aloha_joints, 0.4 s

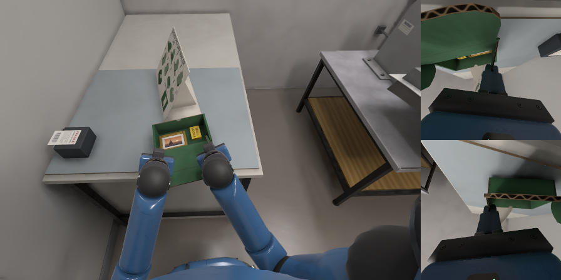R joints -33 -2 132 -26 -87 6, 492 -64 176, 76 -3 -65, -19 94 -27, 2. L joints -26 -5 136 -26 -87 5, 487 121 179, 75 11 -65, 9 96 27, 3. Torso joints 726. Base. Camera 101 -11 763, 59 -7 -80, -12 -99 0
[-0.456, -0.090, 2.372, -0.446, -1.527, 0.081, 0.03, -0.579, -0.030, 2.299, -0.456, -1.522, 0.099, 0.02, 0.726, 0.000, 0.000, 0.000]

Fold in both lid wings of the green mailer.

[-0.279, -0.084, 2.421, -0.209, -1.536, 0.354, 0.41, -0.426, -0.016, 2.348, -0.254, -1.542, 0.395, 0.39, 0.726, 0.000, 0.000, 0.000]
